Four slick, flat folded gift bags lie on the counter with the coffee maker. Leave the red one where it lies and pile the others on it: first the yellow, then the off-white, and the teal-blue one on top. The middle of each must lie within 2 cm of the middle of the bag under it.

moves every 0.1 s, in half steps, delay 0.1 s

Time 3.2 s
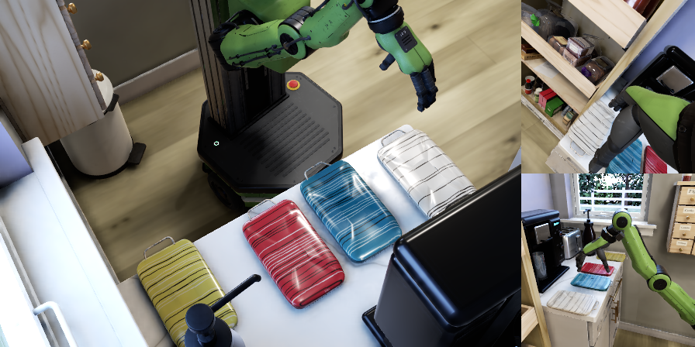C559 R564762459500600500567500426096t515488623i521606624m504606625r487607622e515772503

hold
Rt500499499i500502499
Rt500492497i500509496m500505498r500503499
Rt498485492i500517490m500512493r500509495
Rt500480487i500522484m500520486r500516490
Rt500483487i500518486m500515488r500517488
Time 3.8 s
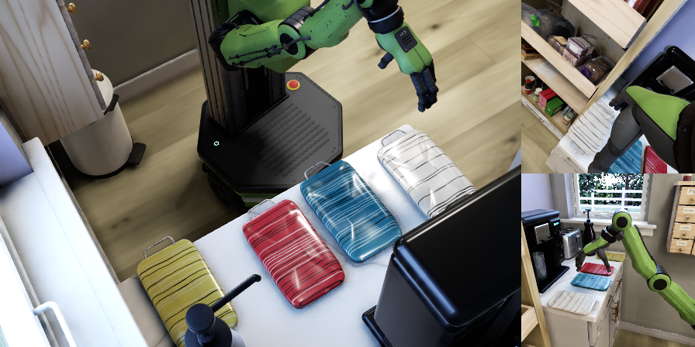C559 R564762459500600500567500426096t515481620i521611622m504611623r487610620e515772503

Rt499490490i500510490m500510491
Rt500496495i500505495m500507495r500507493
Rr500506495
Rt501499499m500503498
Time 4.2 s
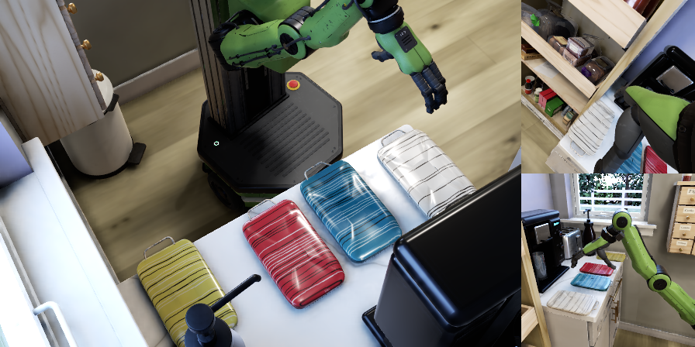C559 R564762459500600500567500426096t514464607i521629608m504628610r487627608e515772503

R495500491499502498500
R486498479501504496500
R473498461500506494500
R460496446499510490500t500501501i500498502m500499501r500498501
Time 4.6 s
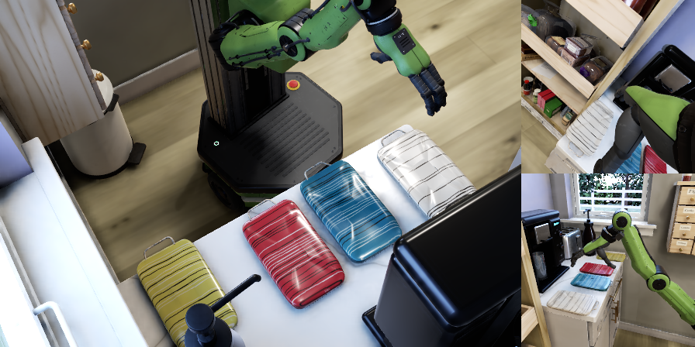C559 R563762457502600500566499425096t515464606i521630607m504631608r487631605e514773502

R448498432499514485500i500498501m500499500r500495504
R438500422499516485500t500507504i500494503m500497501
R429502421497518486500t500503503i500497502m500496503
R422504424496520484500t500504503i500496502m500498501r500497502
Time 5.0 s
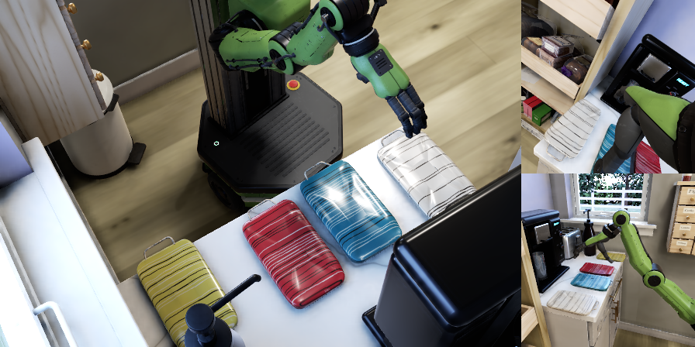C559 R552761443511599499559493419096t515465608i521627609m504629609r487627608e508776494

R419508427496522484500t500509506i500494504m500497501r500497502
R416510430495524485500t500502502i500497503m500496504
R411514436493526486500t500501502m500497504
R410518439493526486500t500499500i500500501r500499501
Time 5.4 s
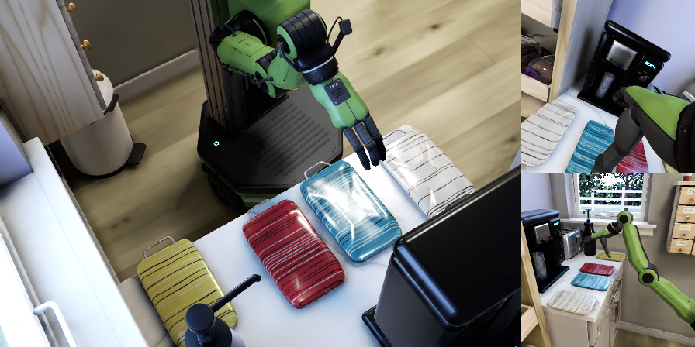C559 R535762427522597493543484411096t515473613i521621613m504625611r487624610e501783483

R408520444493528486500t500501501i500497503m500496504r500497503
R405522449491530486500
R404524456489532487500t500502501
R405526460488532490500t500502501i500498501r500496502
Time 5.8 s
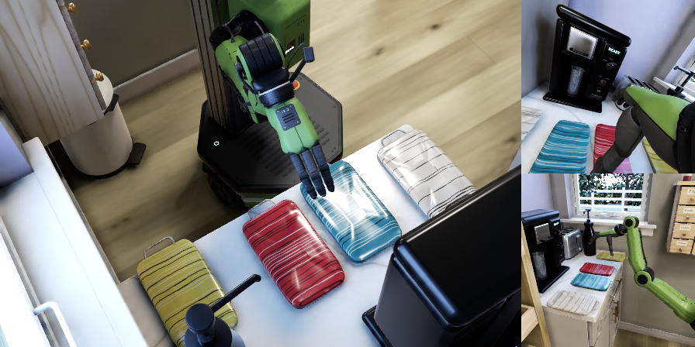C559 R518765415529594483524476406096t515473614i521621615m504622616r487622612e492794473

R408528463487532492500t500507504i500493503m500496501r500496502
R409528467485532493500t500499500i500497502m500497502r500497502
R410528468483532493500t500499500
R411528472482532496500t500499500i500501501m500498502r500499501
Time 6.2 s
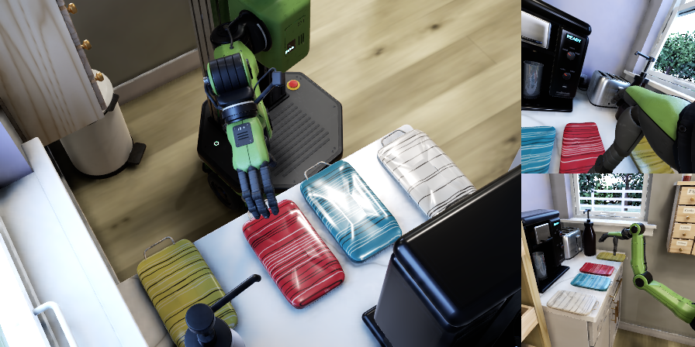C559 R495771405530588464496464407096t515477617i521615618m504618618r488617615e483807466

R412530474481532500500t500503502i500498502m500497502r500497502
R415528475480530503500t500505503m500497502
R415528475479530506500t500505502i500495502m500498501
R415528477478530510500t500510504i500492503m500496501r500497502
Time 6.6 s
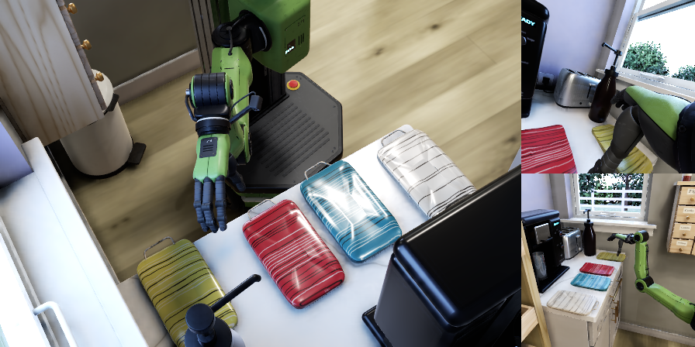C559 R476777399520581446475451417096t515478618i521614620m504615621r488615617e470821463

R416530479479528514500t500503502i500497502m500497502r500497502
R417528481483526517500
R419526482484524521500t500498499i501500500m500500501
R422526483485522522500t500499500m500499501r500499501
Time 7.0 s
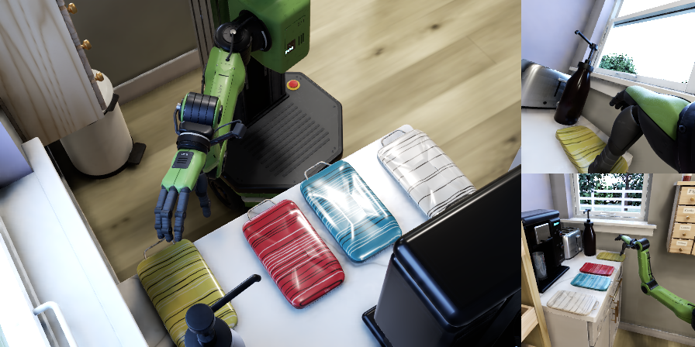C559 R456783393500573431464436432096t515483621i521610622m504612622r488612619e454833464

R431522486487518524500t500502500i500497501m500499500r500498501
R443516489490514525500t500509503i500494503m500497501
R457508494492510520500t500504501i499500500m500498500
R471504496495508515500t500510503i500497501m500496501
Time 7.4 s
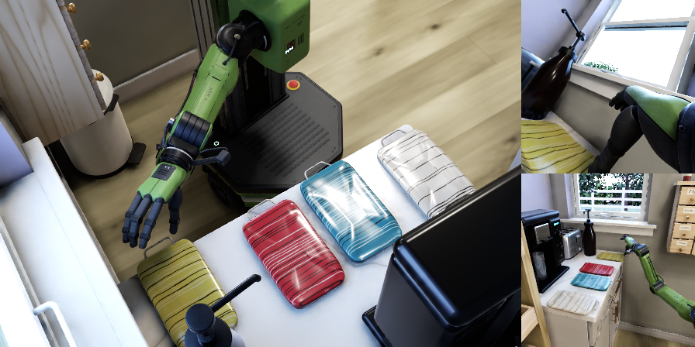C559 R440787390478563426468424444096t515485621i521607623m504610623r488610620e437839469

R484502497497504510500t500498499i500501499m500499500
Rt500504501i500496501m500498500
Rt500494499i500503499m500502500
Rt500500501i500500501m500501500
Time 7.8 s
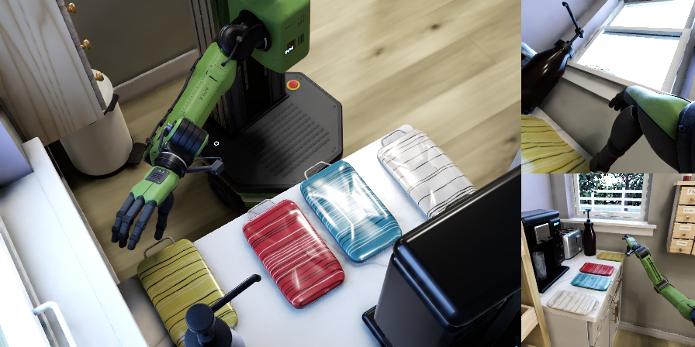C559 R436787389470559425472420447096t515490622i521604624m504607623r488610620e431839472

Rt500495499i500504499
R502506499
R501516497504502501500
R501526496507502502500
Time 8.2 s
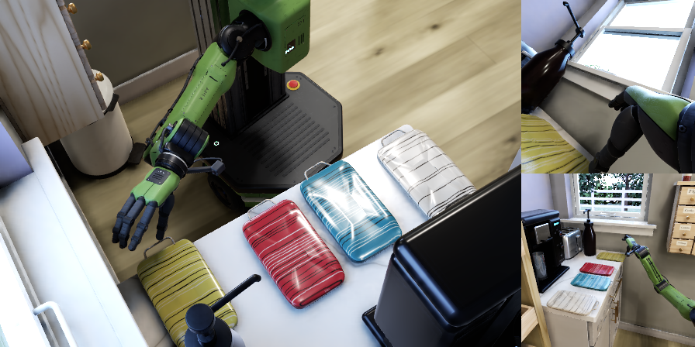C559 R436788389470560426472420447096t515486622i521605624m504608624r488610620e431839472

R502534493509504501500
R502530495
R501520497504502501500
R501512504502502499500
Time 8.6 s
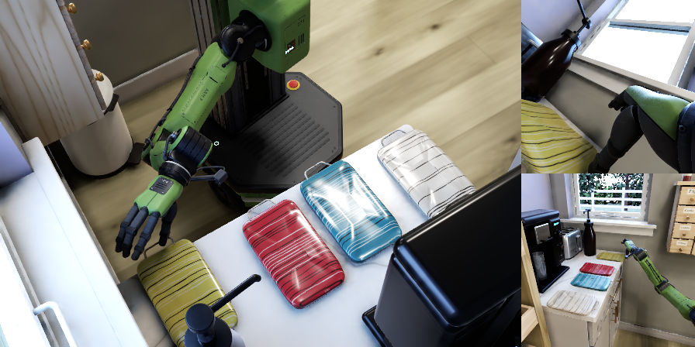C559 R436795388468563429472422444096t515485622i521604625m504608624r488610620e430841473

R503506509499502498500
R511502519498502501500
R520500531
R528500543
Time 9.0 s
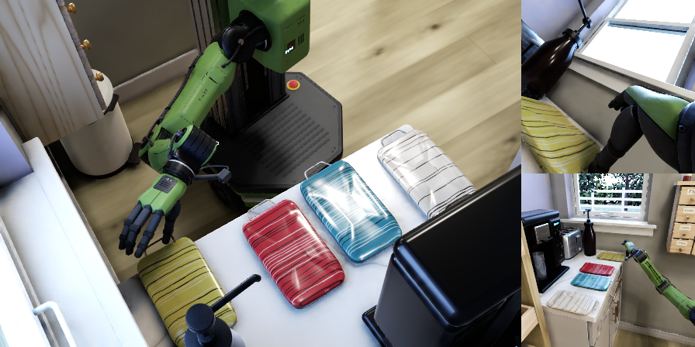C559 R438796391467563430471422444096t515485622i521604625m504608624r488610620e428841474

R535502549501500502500
R535502551499500503500
R529500547
R522498539496500501500
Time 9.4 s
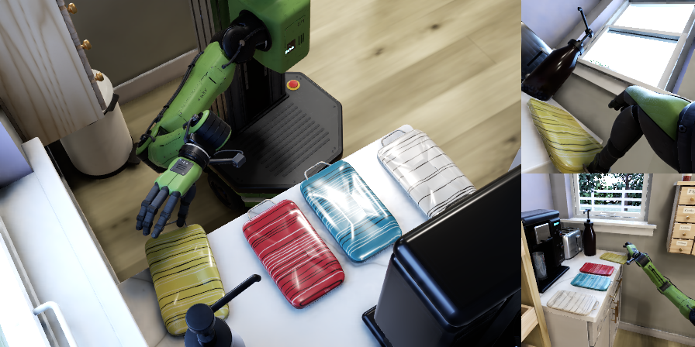C559 R445797401466562429472421445096t515485622i521604625m504608624r488610620e426841475

R517500530496500499500
R509494520493500498500
R504484511489500498500
R501480510487498498500
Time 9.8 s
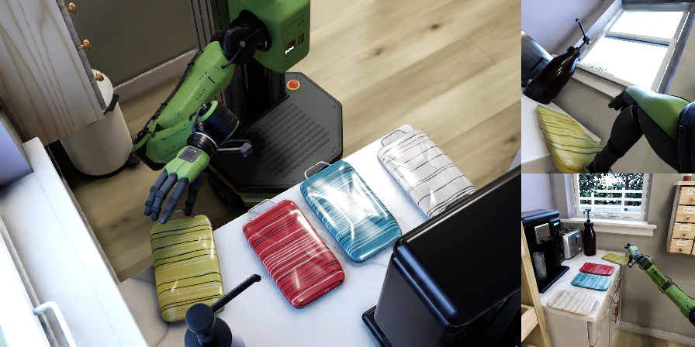C559 R448795407466558426471419449096t515485622i521604625m504608624r488610620e424840477

R507480513487498500500t500501500i500502499m500501500
R511486513490496501500t500505502i500499500m500496502r500495502
R516496515491496503500t500504502
R519502517492496503500i500499500
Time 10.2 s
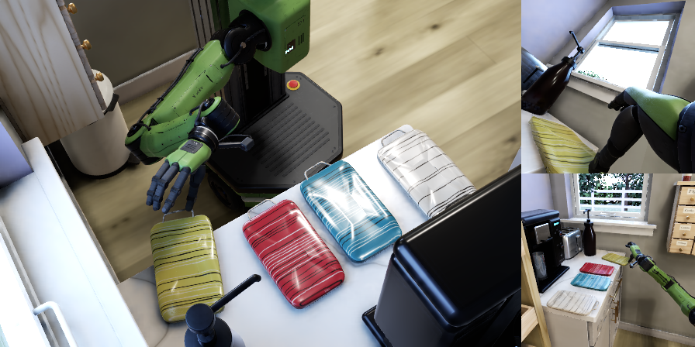C559 R450792409468551421473415456096t515488623i521601626m504607625r488607621e420837479

R521504516492496503500t500503501i500500499m500495500r500495500
R520506514495496504500t500503501i500500499m500495500
R518506515495496504500m500495500r500496500
R517506513495496504500t500504500r500497500
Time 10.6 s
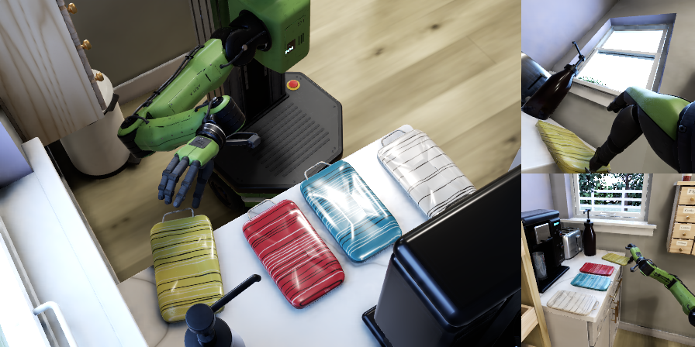C559 R454793413468546417476412459092t515491624i520596627m504601625r488601622e416834482

R515504512t500502500i501508498m500499500
R509502507498498501500t500509502i500503499m500498500
Rt500501500i501504498m500499500
Ri500499499
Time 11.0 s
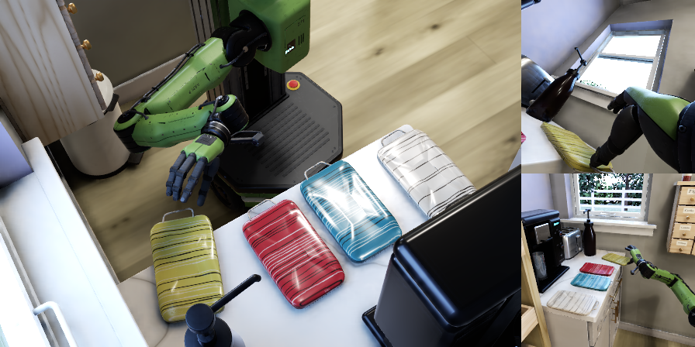C559 R456793414469544416478410461087t515497625i521599626m504598625r488599622e414831483

Rt500505500i500500501m500498500
Rt500498500i500499500m500501500
R500504500i500499500m500501500
R500510500501502502500t500497499i500501500m500499500
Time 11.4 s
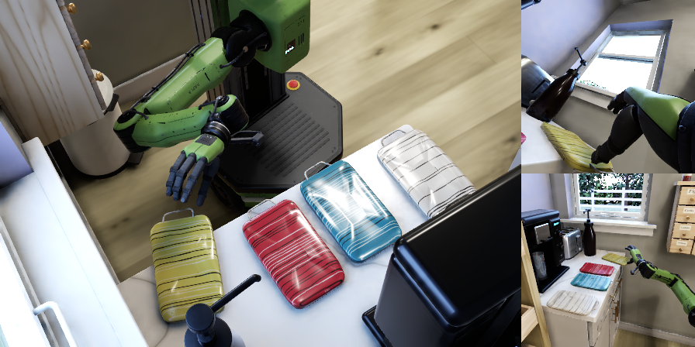C559 R456793414469544416478410461085t515498625i521598626m504598625r488599622e414831483

R503514501501502504500t500499500i500501500m500499500r500497500
R503520503503504503500t500507501i500496501m500498500r500494500
R503524503503504503500t500503500i500497500m500496500r500496500
R503526501501506504500i500496499m500495500r500496500
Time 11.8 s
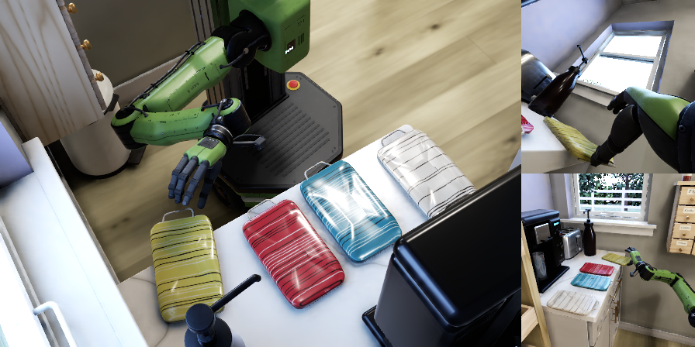C559 R457797415466544417479411461083t515498626i521597626m504597625r488595622e413829484

R501526502501506504500m500495500r500496500
R501526502503506503500t500502499i500497499m500495500r500495500
R503526501503504503500t500507499i500495500m500495500r500495500
R503524501501504504500t500504500i500494501m500495500r499496500
